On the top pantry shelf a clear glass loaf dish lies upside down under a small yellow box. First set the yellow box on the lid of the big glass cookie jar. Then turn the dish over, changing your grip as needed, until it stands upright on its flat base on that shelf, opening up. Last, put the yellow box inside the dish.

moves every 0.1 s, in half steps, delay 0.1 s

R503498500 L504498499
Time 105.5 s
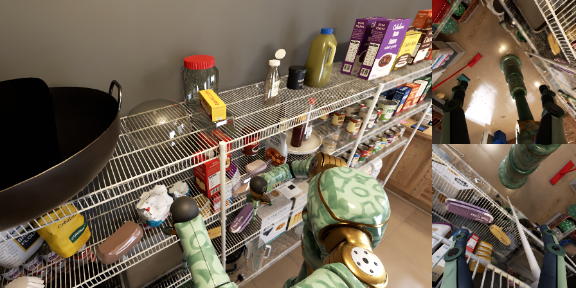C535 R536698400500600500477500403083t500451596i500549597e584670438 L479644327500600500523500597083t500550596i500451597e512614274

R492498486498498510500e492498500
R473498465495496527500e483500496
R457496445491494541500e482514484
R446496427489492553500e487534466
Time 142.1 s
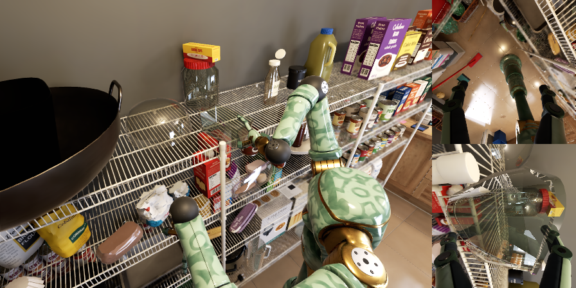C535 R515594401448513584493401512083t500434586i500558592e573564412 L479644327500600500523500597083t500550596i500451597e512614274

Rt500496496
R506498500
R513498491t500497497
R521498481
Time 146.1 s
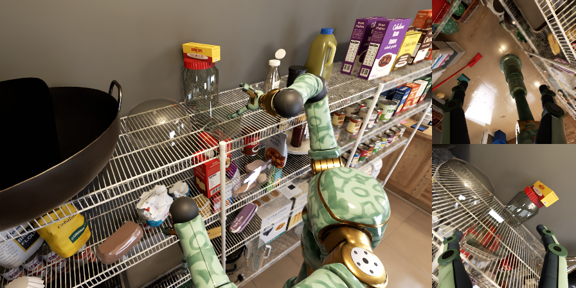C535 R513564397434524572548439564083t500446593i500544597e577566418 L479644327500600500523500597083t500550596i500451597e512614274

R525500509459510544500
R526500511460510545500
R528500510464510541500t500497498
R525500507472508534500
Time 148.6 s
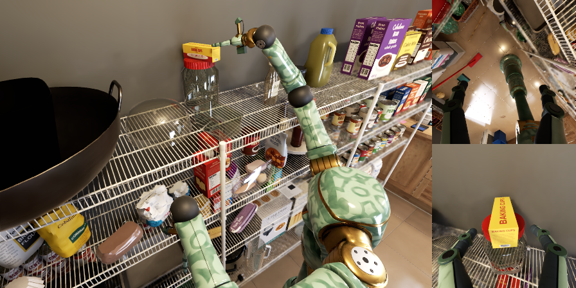C535 R499537462423519561562500578066t500461596i500538597e570579432 L479644328500600500523500597083t500550596i500451597e512614274

R465500521t500501500i500499500
R483500508
hold
hold
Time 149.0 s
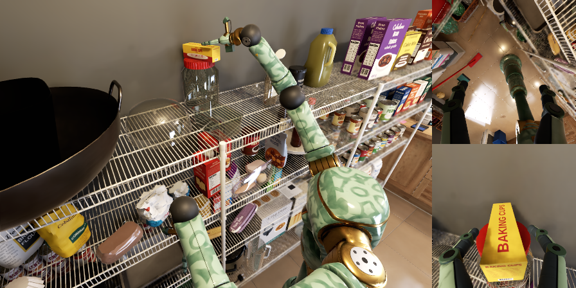C535 R492538466423519561562500578061t500463597i500535597e565578429 L479644327500600500523500597083t500550596i500451597e512614274

hold
hold
hold
R502500496
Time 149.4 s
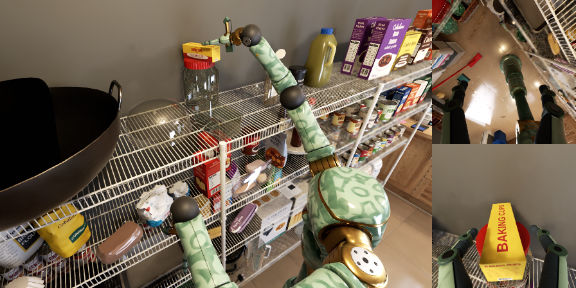C535 R493538466423519561562500578063t500462596i500537597e565578429 L479644328500600500523500597083t500550596i500451597e512614274

R503500494
hold
R506500497
hold
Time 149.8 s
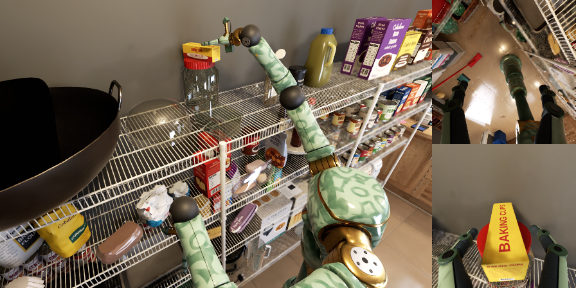C535 R492538466423519561562500578063t500462596i500537597e565578429 L479644327500600500523500597083t500550596i500451597e512614274

hold
R500506500
R497514503500498500500
R494520505
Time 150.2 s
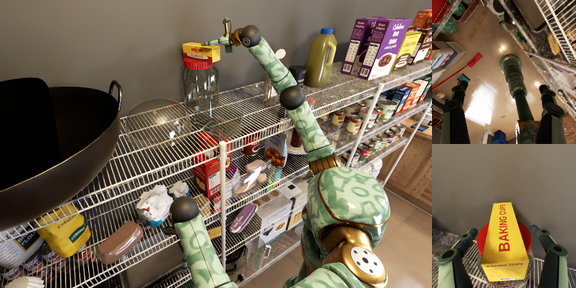C535 R492538466423519561562500578063t500462596i500537597e565578429 L479644327500600500523500597083t500550596i500451597e512614274

R491522505501498501500
R494520505
R497516503499498501500
R500510500
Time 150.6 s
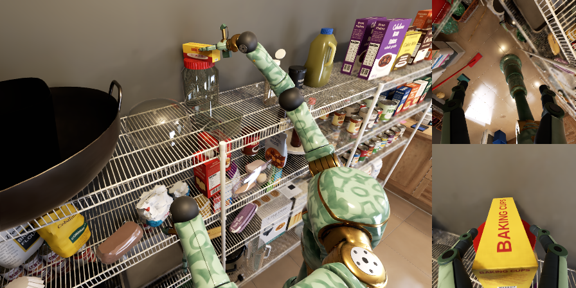C535 R489543468422519560561500579063t500462596i500537597e566582433 L479644328500600500523500597083t500550596i500451597e512614274

hold
hold
Rt500504500i500496500
hold
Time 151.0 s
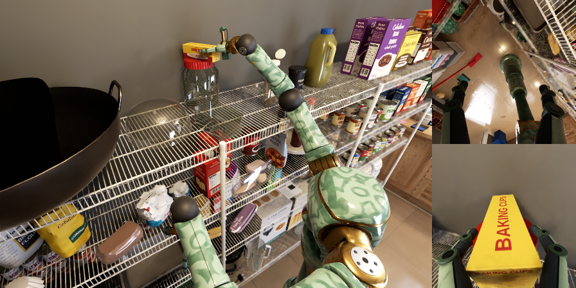C535 R489544468422519560561501579062t500463596i500536597e566582434 L479644327500600500523500597083t500550596i500451597e512614274

Ri500496500
Rt500502500i500496500
Rt500502500i500501500
Rt500502500
Rt500503500
Rt500503500
Rt500503500
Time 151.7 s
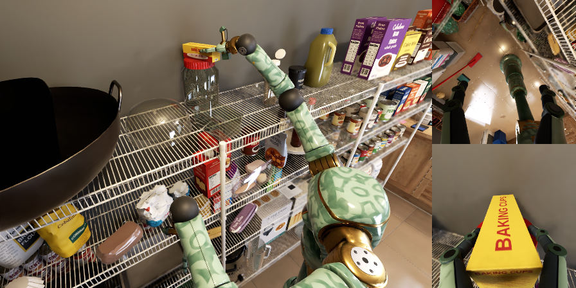C535 R489544468422519560561501579054t500469596i500534597e566582434 L479644328500600500523500597083t500550596i500451597e512614274

Rt500503500
Rt500499500
Rt500503500i500489500
R504496499t500504500i500487500
R509486495t500506500
R513474491t500510499i500492499
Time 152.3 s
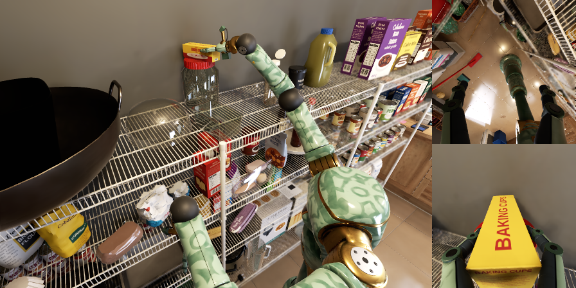C535 R489544468422519560561501579045t500471596i500528597e566582433 L479644328500600500523500597083t500550596i500451597e512614274

R516470488t500512498i500490498
R516472488t500513498i500487498
R512482492t500514498i500483497
Rt500515497i500481496
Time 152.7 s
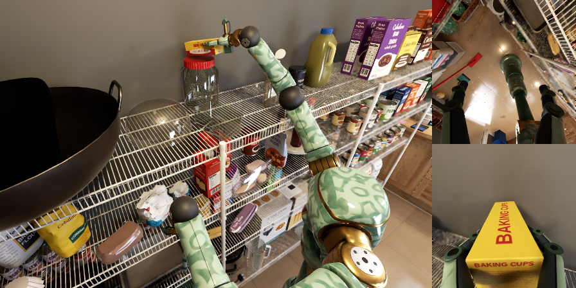C535 R491538466422519560561501579043t500474596i500528597e565579429 L479644327500600500523500597083t500550596i500451597e512614274

Rt500515496i500479495
Rt500516496i500477495
Rt500517496i500475494
Rt500518495i500474493
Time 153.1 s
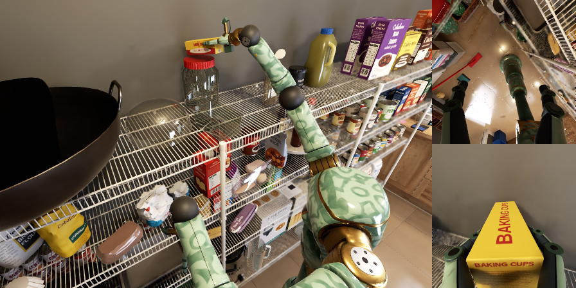C535 R491538466422519560561501579042t500475596i500528597e564578429 L479644328500600500523500597083t500550596i500451597e512614274

R507498496
hold
R506498497
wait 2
R509492475499498501500
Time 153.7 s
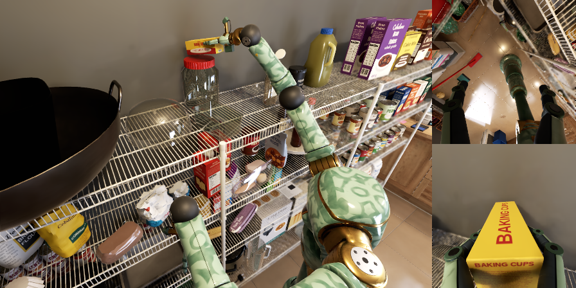C535 R492538466422519560561501579042t500475596i500528597e564578429 L479644327500600500523500597083t500550596i500451597e512614274

R516486450496494501500
R520488427493492501500
R520492413492492500500
R521500407490494498500
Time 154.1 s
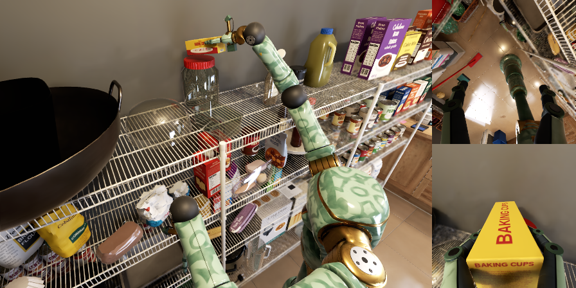C535 R494536454419521555557504582042t500475596i500528597e568576429 L479644328500600500523500597083t500550596i500451597e512614274

R516512406489496497500
R515524410489500494500e510490493
R518534416492504491500
R520544422493510490500
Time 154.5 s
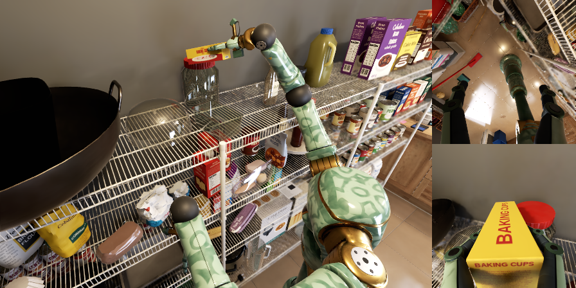C535 R497540434420528552556509582042t500475596i500528597e571574428 L479644327500600500523500597083t500550596i500451597e512614274

R520554427496514490500
R520564433500518489500
R519570438503524489500
R519566450505524490500
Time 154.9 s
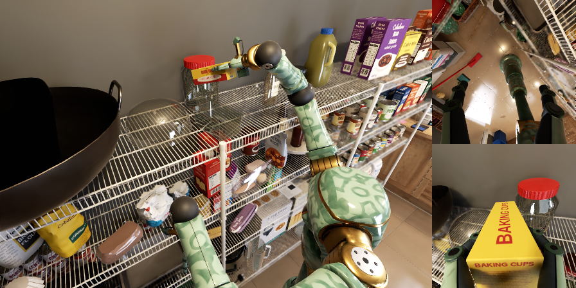C535 R500551421427535559565506576042t500475596i500528597e571574427 L479644327500600500523500597083t500550596i500451597e512614274

R517554462506520495500
R512532481503512497500
hold
hold
